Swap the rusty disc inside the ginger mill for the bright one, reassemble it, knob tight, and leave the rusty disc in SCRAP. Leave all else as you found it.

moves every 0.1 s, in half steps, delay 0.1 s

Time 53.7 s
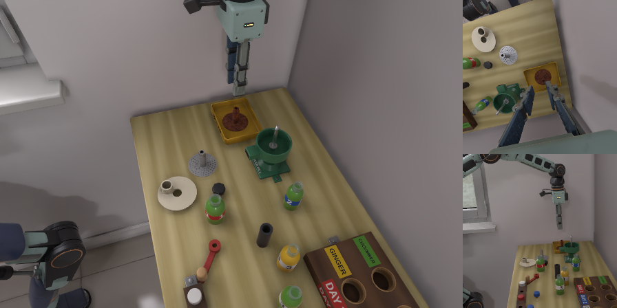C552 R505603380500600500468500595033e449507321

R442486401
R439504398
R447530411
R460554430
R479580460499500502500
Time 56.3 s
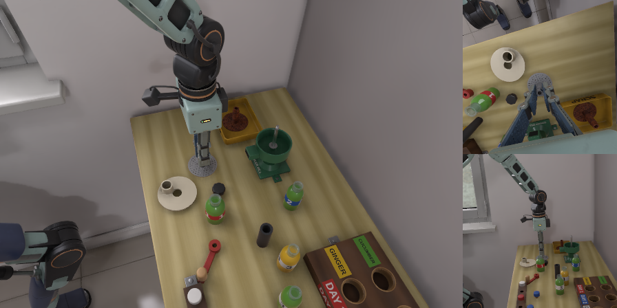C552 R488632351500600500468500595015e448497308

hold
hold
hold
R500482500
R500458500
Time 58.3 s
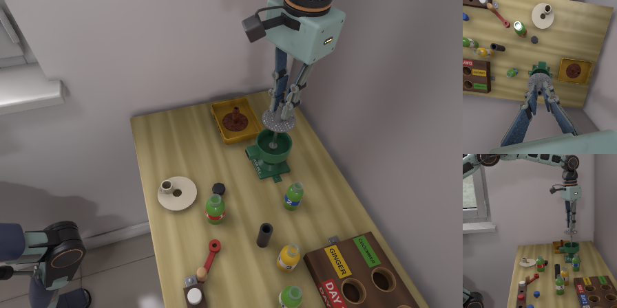C552 R527596354499600500433500574015e456508305

hold
hold
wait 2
R497510501
R497520501
R498528499
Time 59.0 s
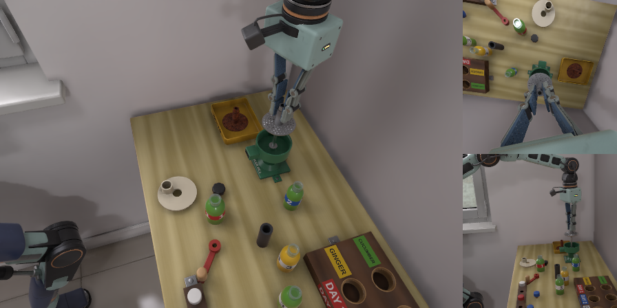C552 R527598354500600500432500574015e457509305

R500532500
R500542500
R500552500
R498548499
R498536499
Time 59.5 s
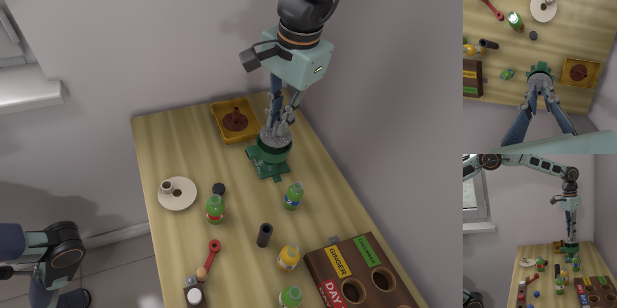C552 R527609354500600501432500574015e458512305

R498524499
R498520499
R498510499
hold
hold
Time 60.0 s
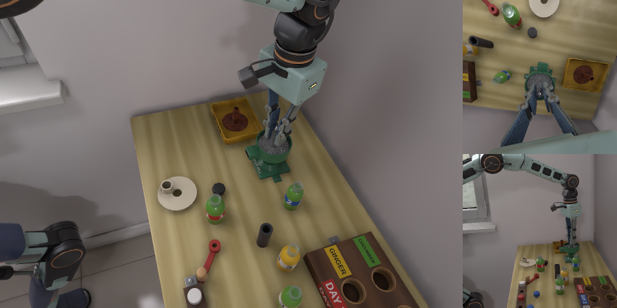C552 R527616354500600500432500574015e459515306

R498504499500500500516
hold
hold
hold
hold
hold
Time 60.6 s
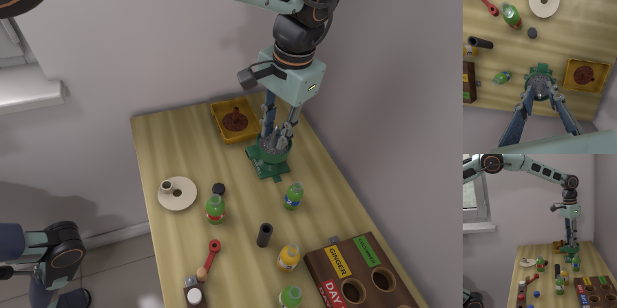C552 R527616354500600500432500574031e459515306

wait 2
R500478500
R500456500
R497432498
R489422496500506500509
R463440488500522500500e474438478
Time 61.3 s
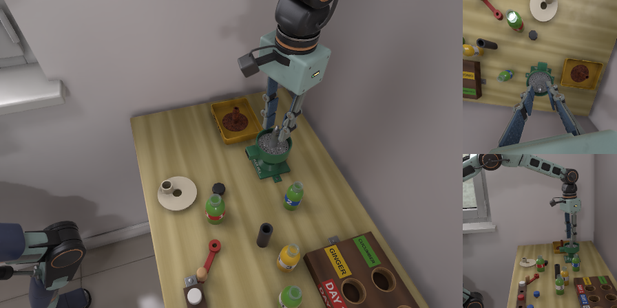C552 R526608354500600500432500574031e458511305

R433472475499538502500
R406496463499554502500
R385502459500566500500
R377504456502570501500
R377506456501570503500
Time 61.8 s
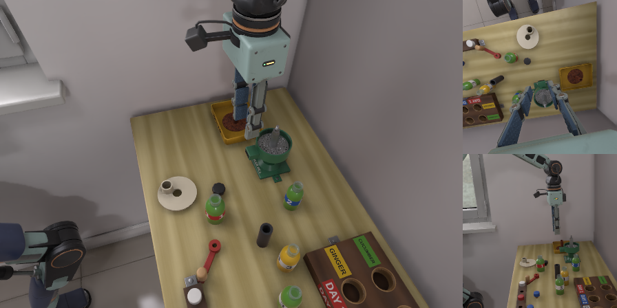C552 R507600347501600500466500594040e445489299

R377508456501570503500
R383514459501566503500
R403538464499554502500
R429566475498540503500
R461592487498522503500
